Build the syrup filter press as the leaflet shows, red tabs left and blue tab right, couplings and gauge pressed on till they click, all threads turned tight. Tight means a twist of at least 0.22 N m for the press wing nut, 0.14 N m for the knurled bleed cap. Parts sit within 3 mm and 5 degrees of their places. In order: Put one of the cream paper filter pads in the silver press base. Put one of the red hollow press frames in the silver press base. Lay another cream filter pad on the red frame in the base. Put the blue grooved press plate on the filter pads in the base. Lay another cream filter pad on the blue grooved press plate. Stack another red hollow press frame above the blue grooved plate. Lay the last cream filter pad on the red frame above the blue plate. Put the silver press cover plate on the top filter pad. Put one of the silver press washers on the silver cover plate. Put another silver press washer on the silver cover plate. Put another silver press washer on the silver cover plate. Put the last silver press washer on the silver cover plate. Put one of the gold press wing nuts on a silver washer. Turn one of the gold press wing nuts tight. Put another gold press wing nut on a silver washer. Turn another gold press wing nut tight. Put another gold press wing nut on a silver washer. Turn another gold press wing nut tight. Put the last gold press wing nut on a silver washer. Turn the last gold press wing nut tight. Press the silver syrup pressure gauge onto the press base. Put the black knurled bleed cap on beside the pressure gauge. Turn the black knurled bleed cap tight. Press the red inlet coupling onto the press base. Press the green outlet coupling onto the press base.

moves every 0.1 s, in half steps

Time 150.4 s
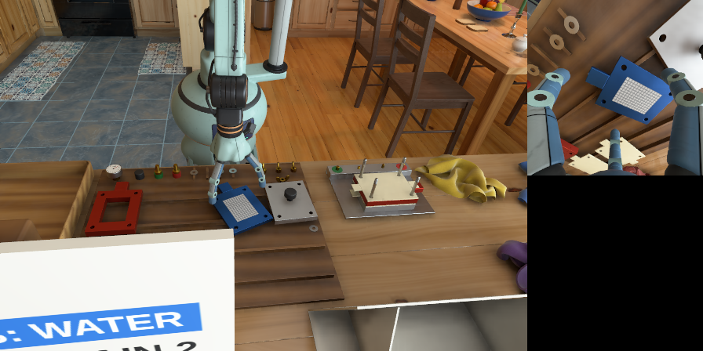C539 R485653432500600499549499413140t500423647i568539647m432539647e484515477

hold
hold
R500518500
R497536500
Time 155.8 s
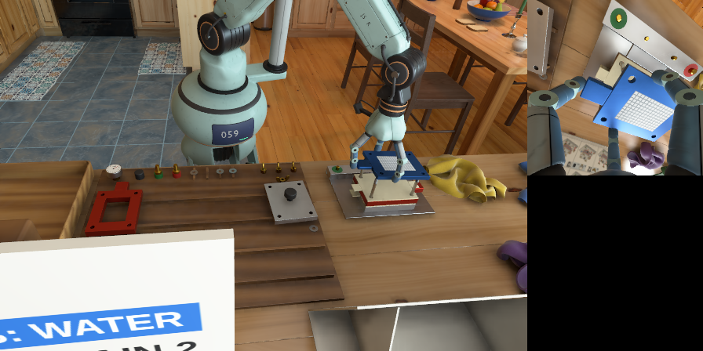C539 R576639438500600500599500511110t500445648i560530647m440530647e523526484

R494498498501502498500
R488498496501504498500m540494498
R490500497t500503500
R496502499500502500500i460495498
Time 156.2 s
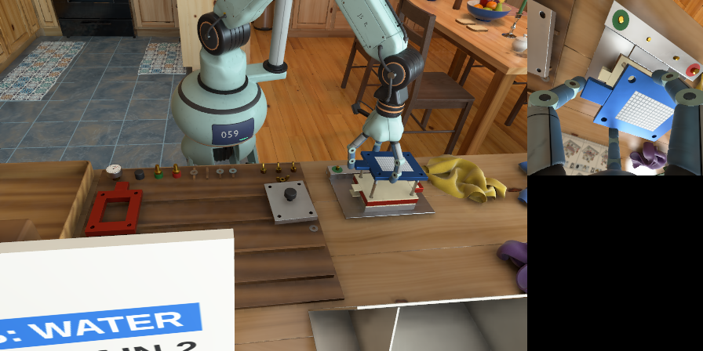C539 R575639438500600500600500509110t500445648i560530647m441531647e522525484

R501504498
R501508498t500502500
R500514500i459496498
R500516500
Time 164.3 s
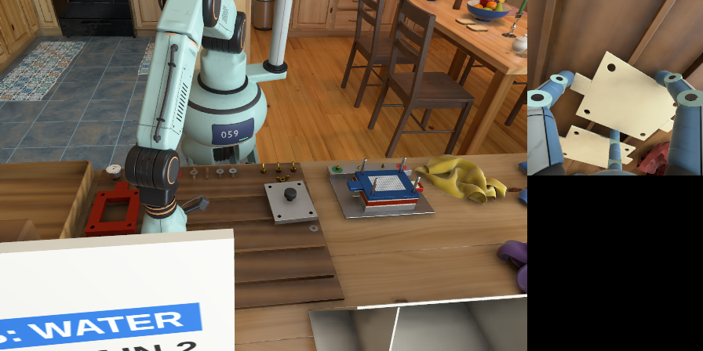C539 R455665381500600500511500401125t500429647i561534647m438535647e467549448

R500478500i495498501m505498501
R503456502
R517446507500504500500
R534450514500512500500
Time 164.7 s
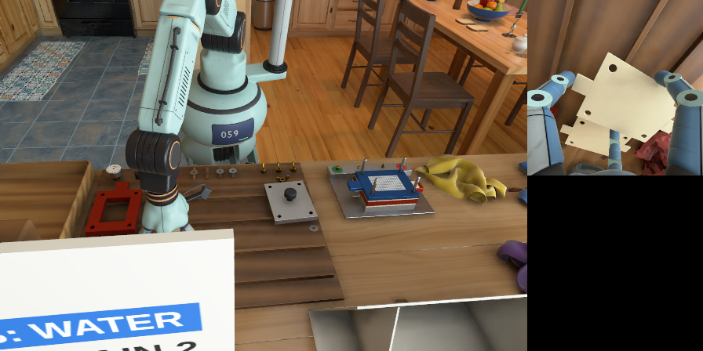C539 R457656383500600500508500400124t500430647i561534647m439534647e468544451

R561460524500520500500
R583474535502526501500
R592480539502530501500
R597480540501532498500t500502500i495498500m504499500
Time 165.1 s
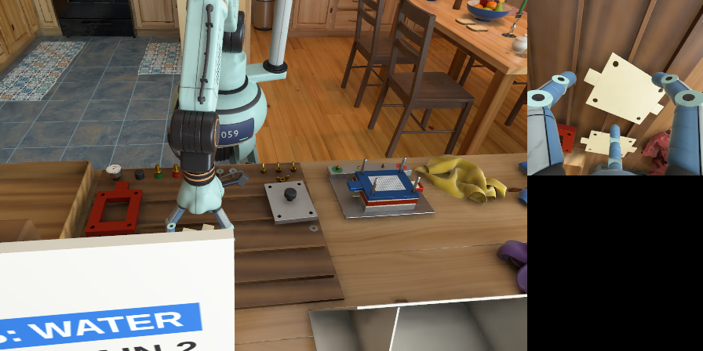C539 R475650390499600500488500401118t500431647i557533647m443533648e477534457

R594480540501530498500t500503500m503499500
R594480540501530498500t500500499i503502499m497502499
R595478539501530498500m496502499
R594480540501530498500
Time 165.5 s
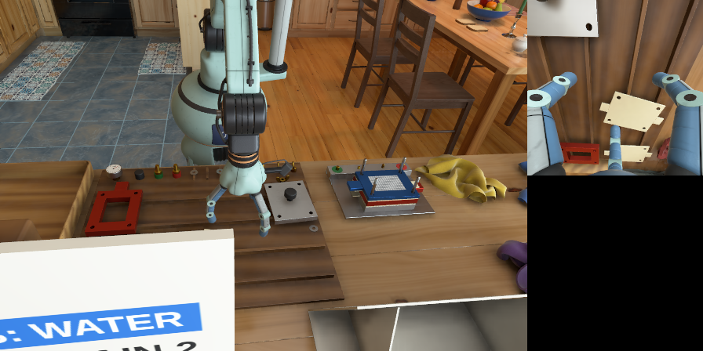C539 R496646399500600500465500406119t500432646i558534647m441534647e487527464

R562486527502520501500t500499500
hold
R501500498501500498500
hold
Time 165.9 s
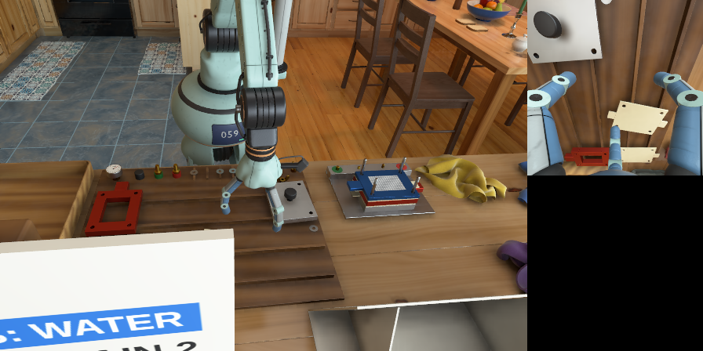C539 R502645401500600500460500408121t500431646i559534646m441534647e490526466

hold
R480506490500494500500t500494500i506503500m495503500
R454516479500488500500t500490500i510505500m491505500
R427524465500480500500i508505500
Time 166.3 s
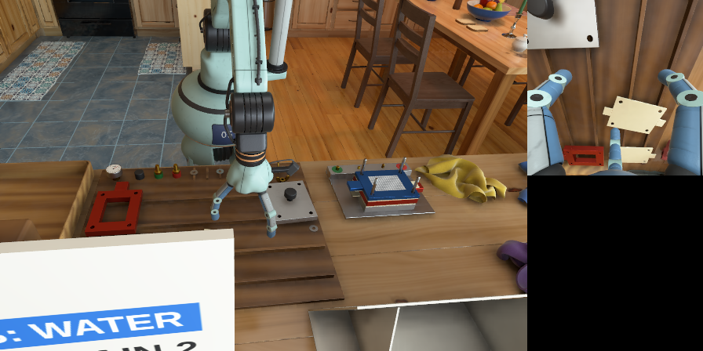C539 R495647398500600500466500406137t500423646i566538647m434538647e488527464

R407530455500474500500
R407530458498474499500
R416528462498478499500
R439518471499484502500
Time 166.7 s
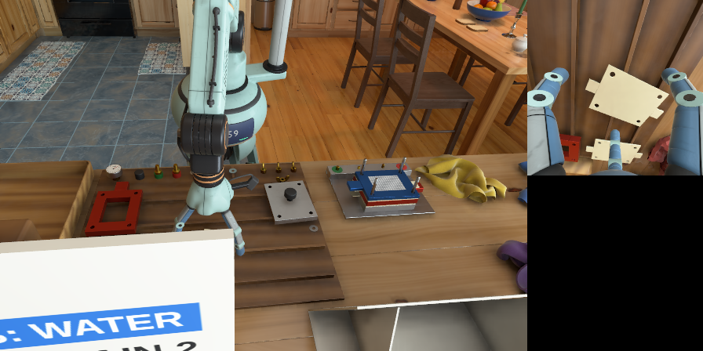C539 R476653389501600500483501401142t500421646i568540646m432539646e479535457

R460512481499488502500
R481506492
hold
hold
R500500500
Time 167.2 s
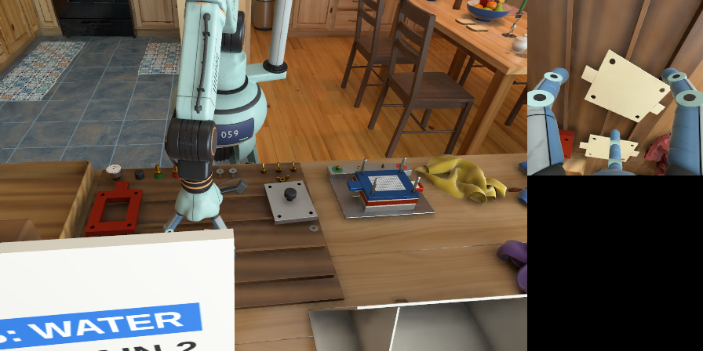C539 R472654387500600500487500401142t500421646i568540646m432539646e477537455

R500504500
R498516499
R498530499
R498538499
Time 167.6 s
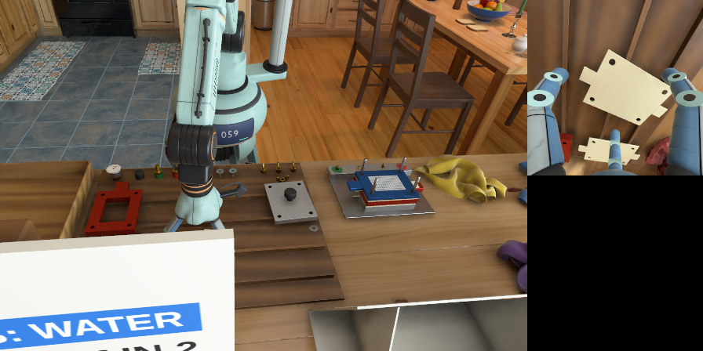C539 R472658387500600500487500401142t500421646i568540646m432539646e476539454

R498538499
R500532500
R500524500
R500514500
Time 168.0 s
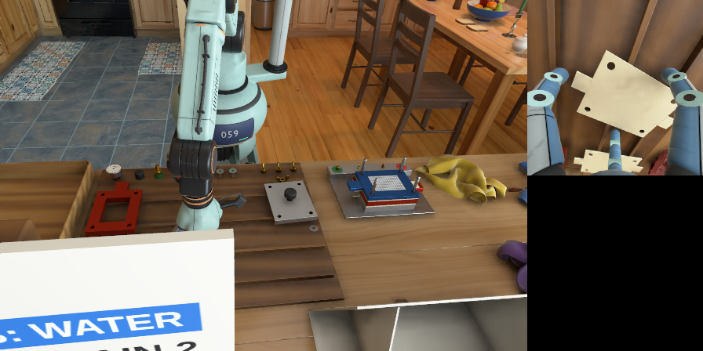C539 R472665387500600500487500401142t500421646i568540646m432539646e476543451

hold
R500500500
hold
Rt500506500i495497500m505497500
hold
Rt500505500m504498500
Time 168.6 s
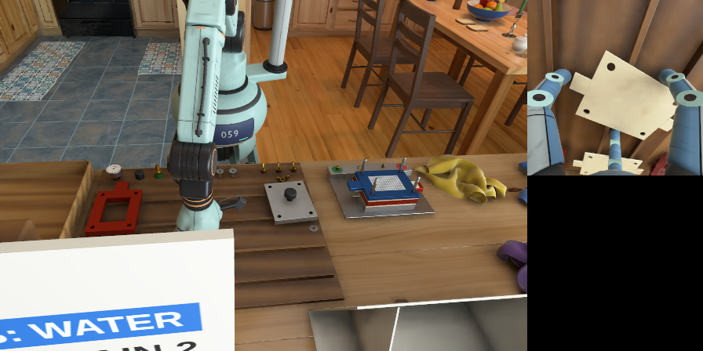C539 R472665387500600500487500401131t500426646i564537647m436537647e476544451

Rt500503500i496498500m504498500
Ri496498500m504498500
Rt500502500i497498500
Rt500499501
Rt500502501i495497501m505497501
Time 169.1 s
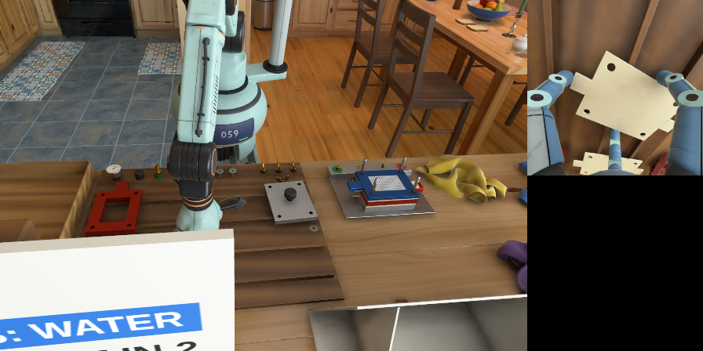C539 R472665387500600500487500401127t500427647i562535646m438535646e476544451

hold
hold
R500478500
R503456502
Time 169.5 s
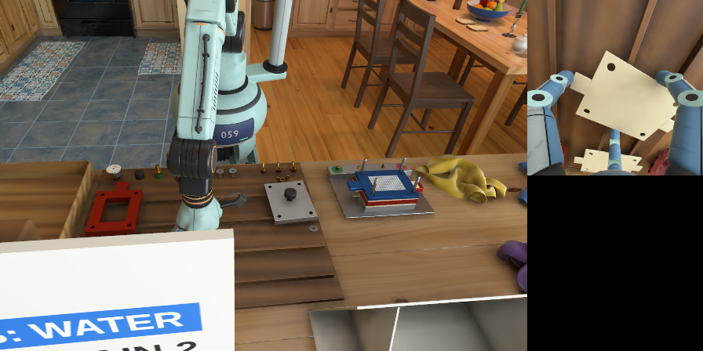C539 R472662387500600500487500401126t500428647i561535646m439535646e476543451

R519444508500504500500
R540446516500512500500
R566458528502520501500
R588470539502526501500
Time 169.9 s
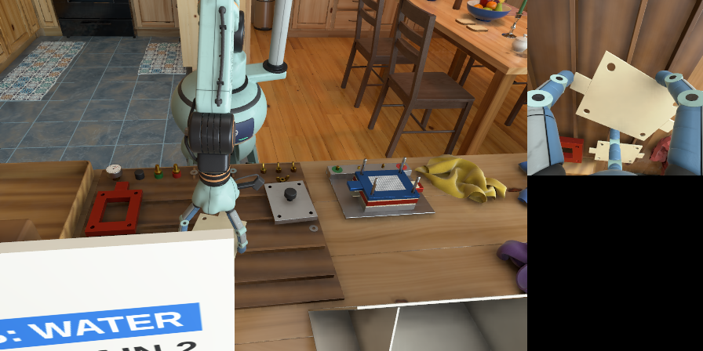C539 R483652392500600500476500403126t500428647i561535646m439535646e481534457

R596474542500530500500
R597474543501530498500
R597474543501530498500
R597474543501530498500
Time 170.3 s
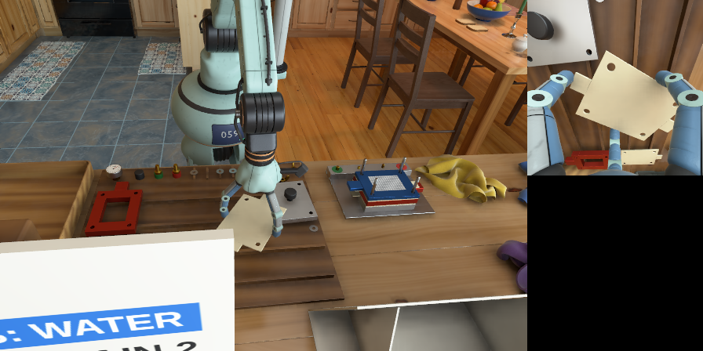C539 R504646401500600499455499411126t500428647i561535646m439535646e490527465

R596474542501530498500m505499501
R596474542503530500500
R596474542502530501500
R597476540500530500500
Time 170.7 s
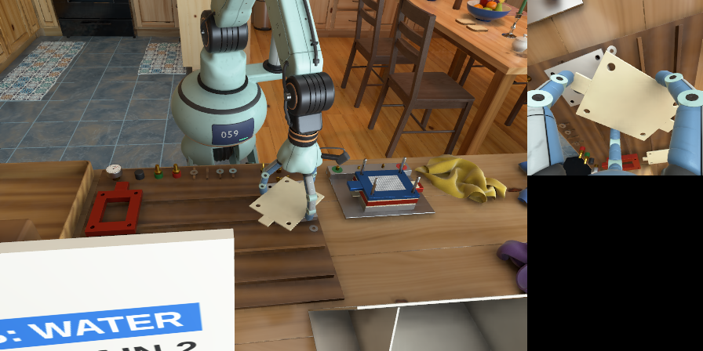C539 R525641410499600500435499424126t500428647i562535646m439535646e499523472

R596478542501530498500
R597480543501530498500
R597486543501530498500
R600494542501530498500
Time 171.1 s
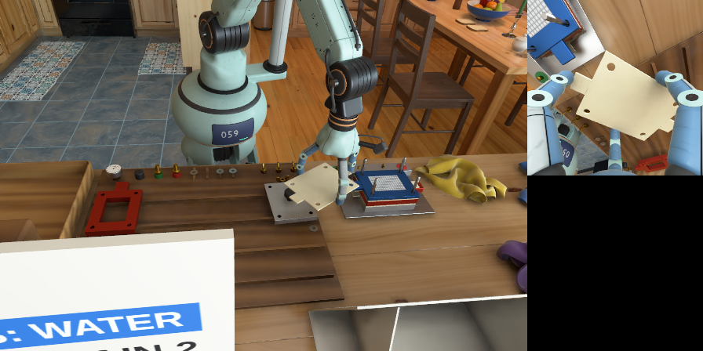C539 R547637420500600500420500441126t500428647i562535646m439535646e507522477

R600498542500532500500
R597500543500532500500i495499501
R599500544501530498500
R597500543501530498500
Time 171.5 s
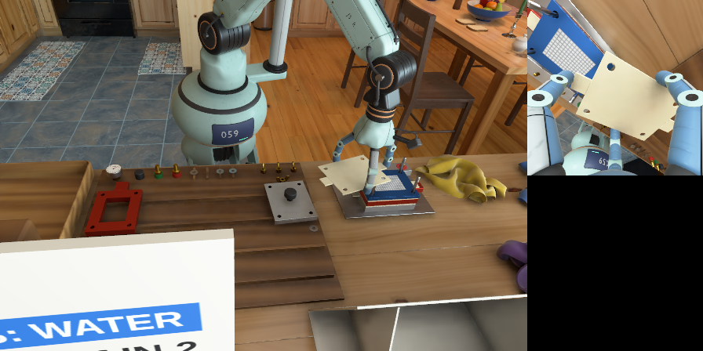C539 R569637429500600500408500461126t500428647i561535646m439535646e517525480

R599500541500530500500
R599500544500530500500i495498501m504498501
R591502541501528498500
R579504534501524498500
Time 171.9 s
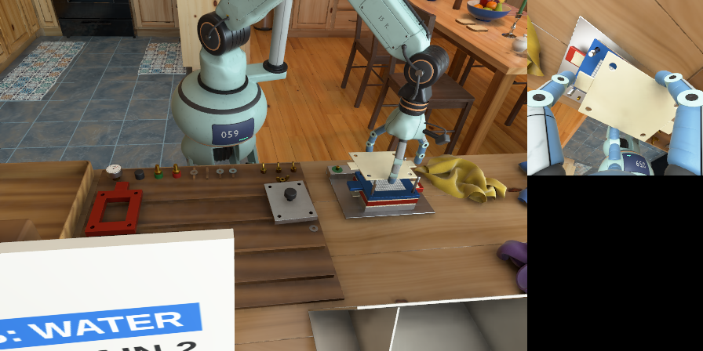C539 R589637438499600500402499482125t500430647i561534646m438534646e528531483

R555512522500518500500
R531518512498510499500
R514514505
hold
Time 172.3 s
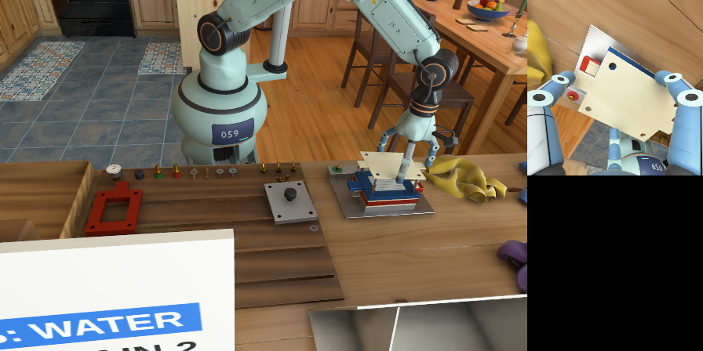C539 R595640440500600500401500489125t500430647i561534646m438534646e533535484

hold
hold
R500498500
R503498500
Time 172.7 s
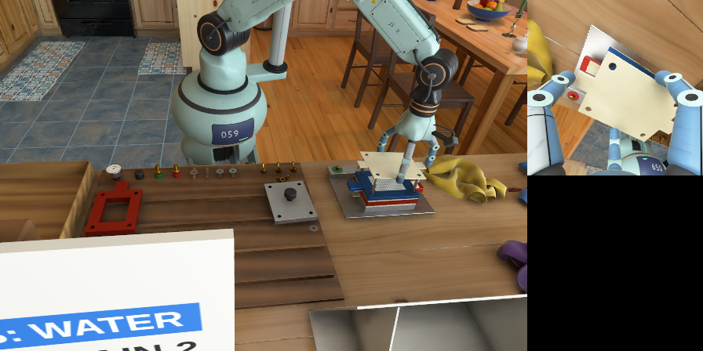C539 R596640440500600500401500489125t500430647i561534646m438534646e533535484

R503504500
R500514500
R500520500
R500522500
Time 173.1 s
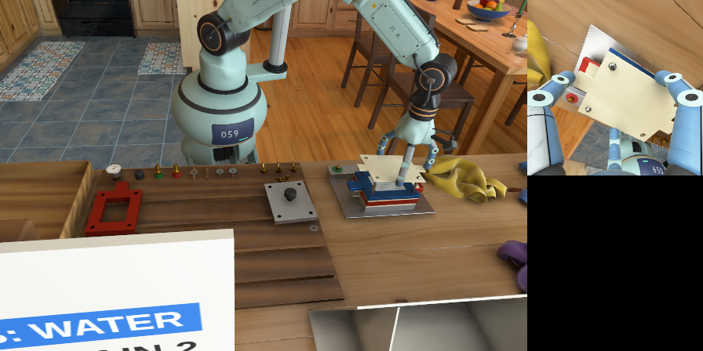C539 R596643440500600500401500488125t500430647i561534646m438534646e534536483

R500514500
hold
hold
R500516500
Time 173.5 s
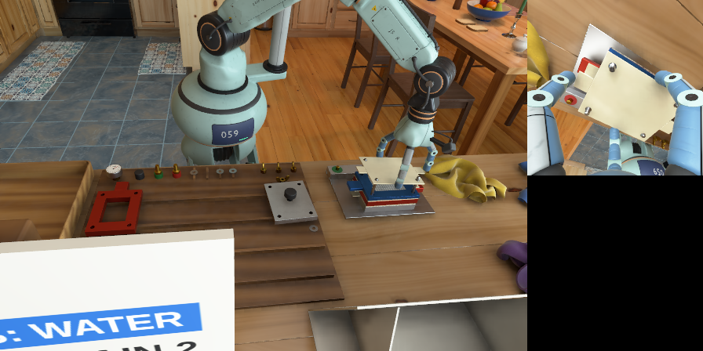C539 R596644440500600500401500488125t500430647i561534646m438534646e534537483

R500532500
R500540500
R500538500
R500530500
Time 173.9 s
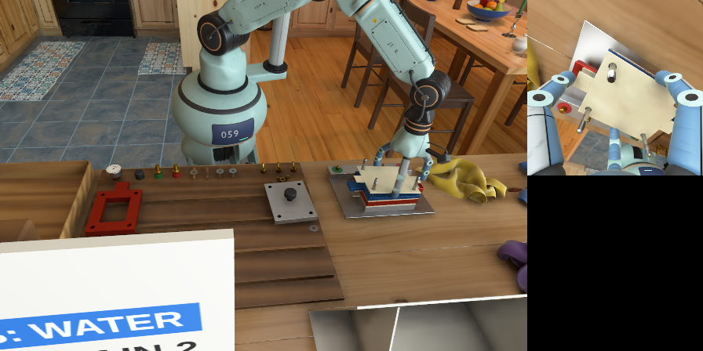C539 R596653440500600500401500488125t500430647i561534646m438534646e536541482

R500520500
R500510500
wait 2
Ri497499501m503499501
Ri499500500m501500500
Rt500499500i501501500m499501500
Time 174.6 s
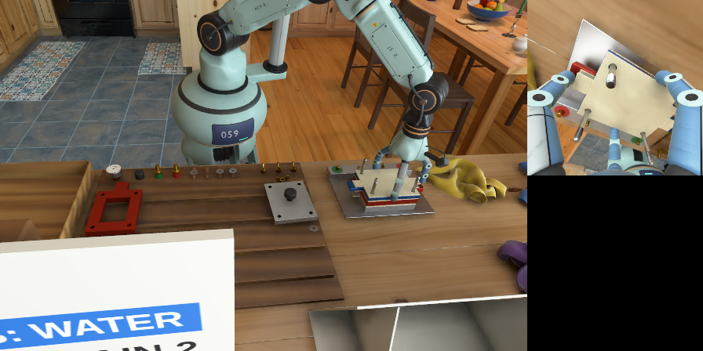C539 R596654440500600500401500488127t500429647i562535646m438535646e537542481

Rt500497500i503502500m497502500
Rt500494500i504503500m495503500
Rt500494500i505504500m495504500
hold
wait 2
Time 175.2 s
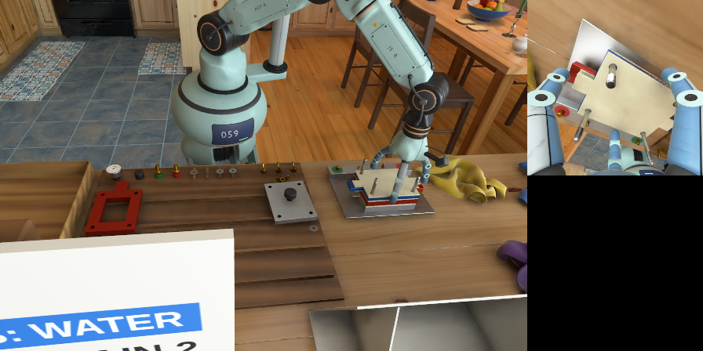C539 R596654440500600500401500488141t500422647i568539646m432539646e537542481

Rt500500499
R500496500m501500500
R500474500
R497448500
R490424500500498500500
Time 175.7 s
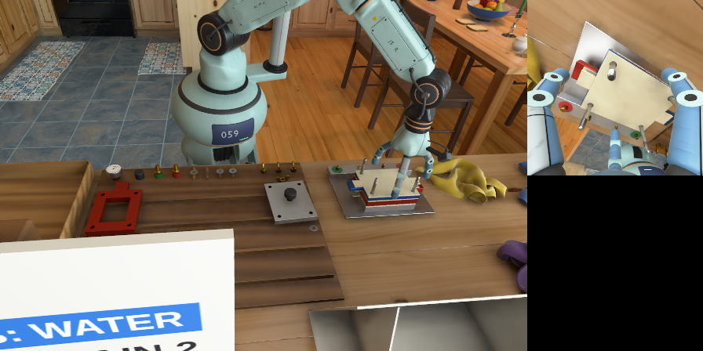C539 R596649440500600500401500488140t500422646i568539646m433539646e535539482

R478416499500494500500
R445440495502486501500
R409472494502478501500
R385490492500472500500
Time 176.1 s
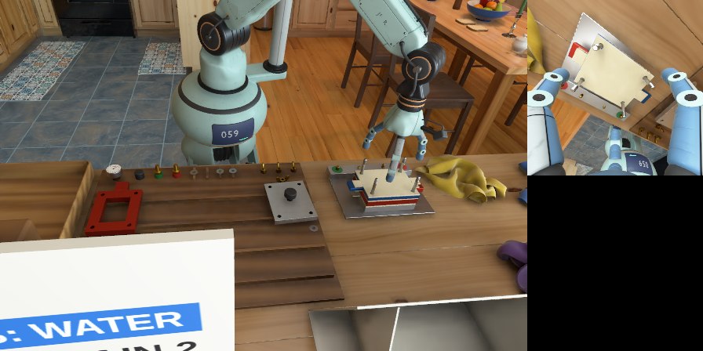C539 R584636439500600500402500478140t500422646i568539646m433539646e526527485

R374496491500468500500
R372500490502468501500
R377504490502470501500
R375508492499470502500
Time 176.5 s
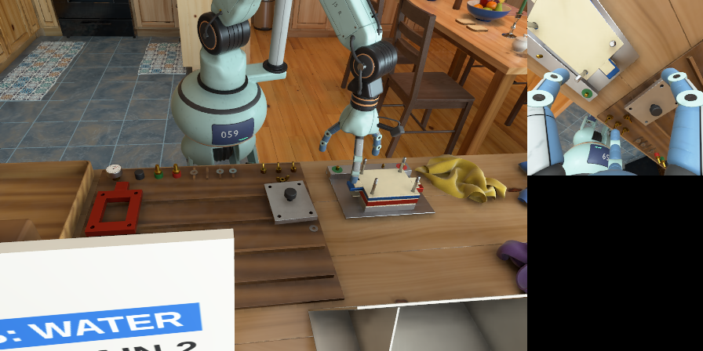C539 R557636437501600500410501456140t500422646i568539646m433539646e511517486

R371510491499468502500
R373512492500468503500
R374514491500468503500
R375514489499470502500
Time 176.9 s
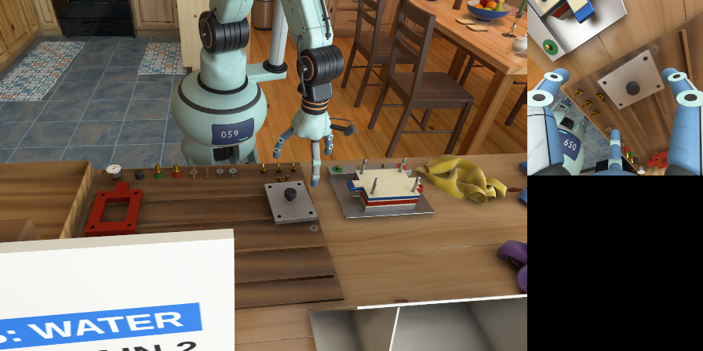C539 R529638436500600500423500436140t500422646i568539646m433539646e499512487

R374514491499470502500
R377514490499468502500
R374514491499468502500
R372514490500468503500
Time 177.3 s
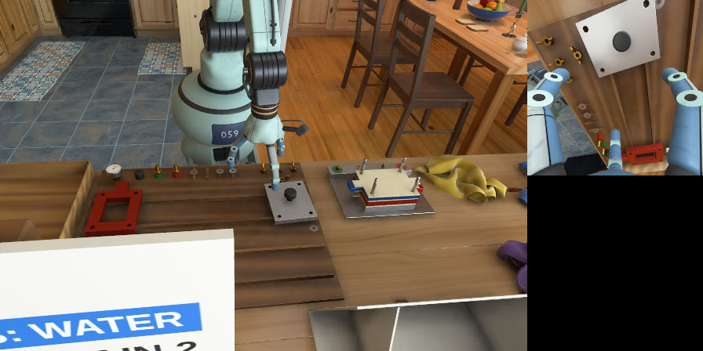C539 R501641434501600500441500419140t500422646i568539646m433539646e488510486

R373514488500468503500
R372516490500468503500
R375516492499470502500
R377514490499470502500
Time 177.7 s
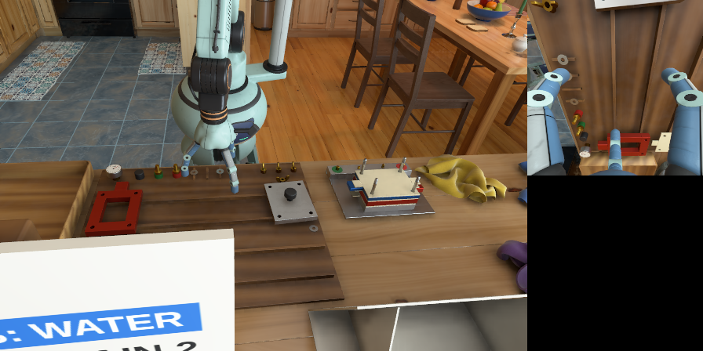C539 R473645432501600500462500408140t500422646i568539646m433539646e478511483

R373514488500468503500
R373514488500468503500
R372516490499468502500
R372516490499468502500
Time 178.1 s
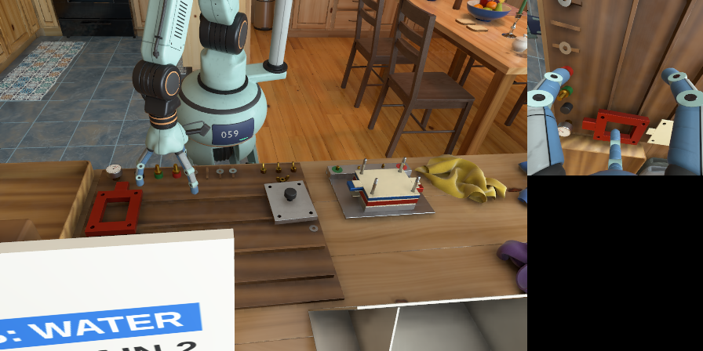C539 R446648430501600500485500401140t500422646i568539646m433539646e466515478

R375514489499470502500
R385514489500472503500
R399512489500476503500
R427508492499482502500
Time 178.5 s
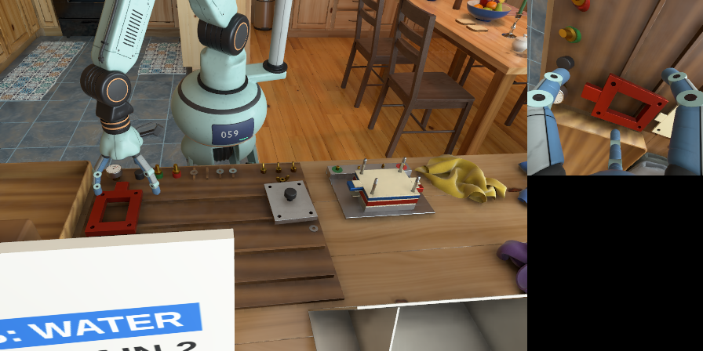C539 R421650428501600500506500400140t500422646i568539646m433539646e453521474

R452506495499488502500
R477504498
hold
hold
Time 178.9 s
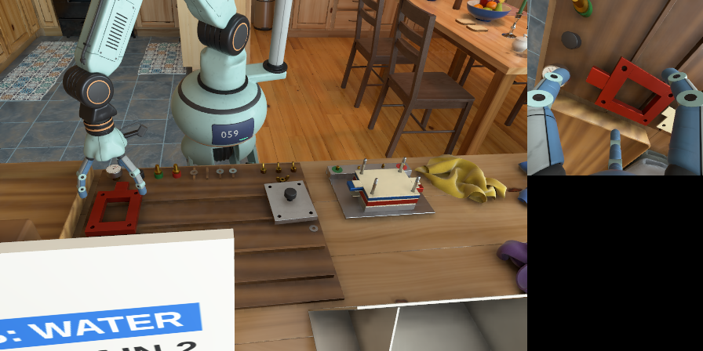C539 R414651428500600500511500401140t500422646i568539646m433539646e449523473

hold
R498518499
R497538500
R499546502
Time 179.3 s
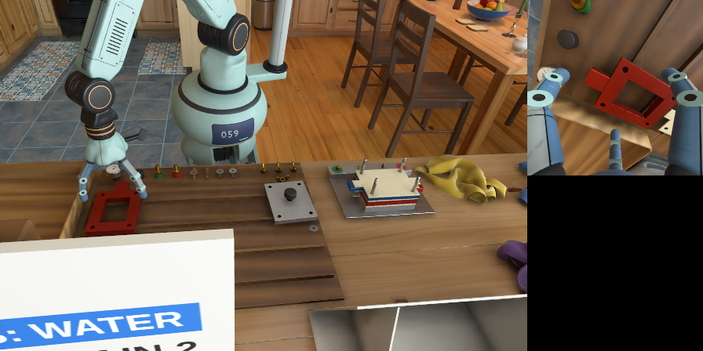C539 R414655428500600500511500401140t500422646i568539646m433539646e448525471

R499542502
R500536503
R500528500
R500516500
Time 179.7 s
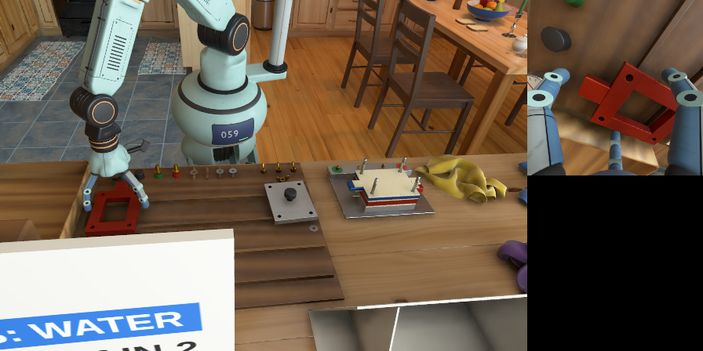C539 R414663428500600500511500401140t500422646i568539646m433539646e445530467

hold
hold
hold
Rt500512500i489494500m511494500
hold
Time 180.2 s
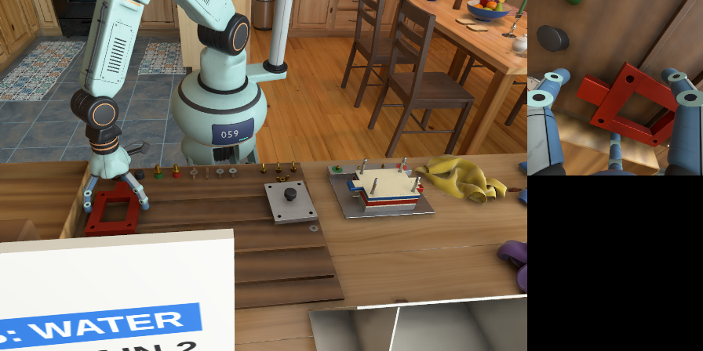C539 R414664428500600500511500401135t500425647i566538647m435538647e445530467

Rt500510500i490494500m510494500
Rt500506500i501501500m498501500
Rt500504500
Rt500505500
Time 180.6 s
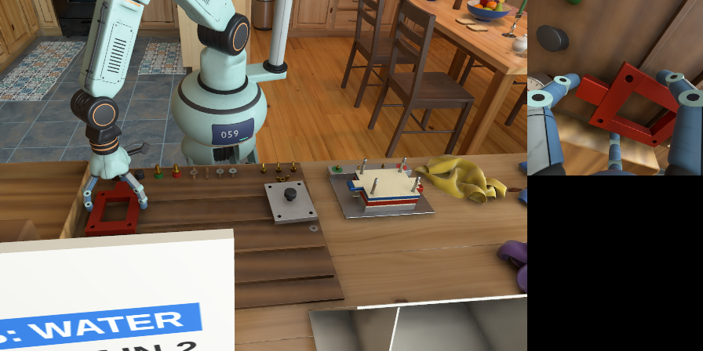C539 R414664428500600500511500401122t500437647i563536646m437535646e445530467

Rt500499501i487493502m513493502
Rt500510502i472484501m528484501
Rt500522500i458476496m542476496
Rt500526499i455477495m545477495
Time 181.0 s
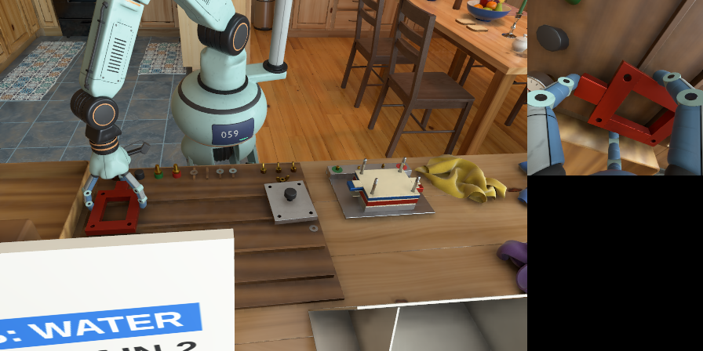C539 R414664428500600500511500401115t500438648i560531646m440531647e445530467

Rt500526499m544479495
Ri456479495
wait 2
R500476500
R504452501
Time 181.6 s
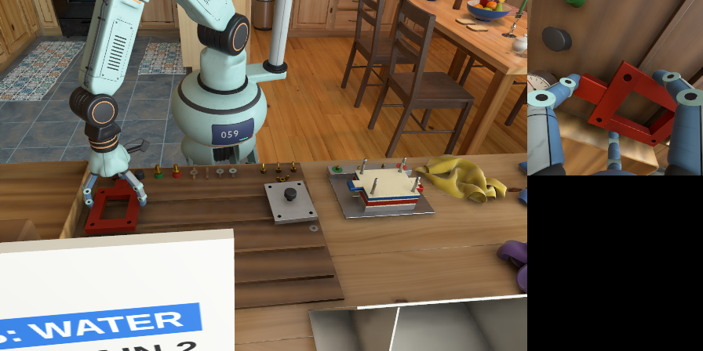C539 R414661428500600500511500401115t500439648i560531647m440531647e446529468

R519438501499504502500
R540438502500510500500i455480495m545480494
R571452504500518500500
R597470506498524499500
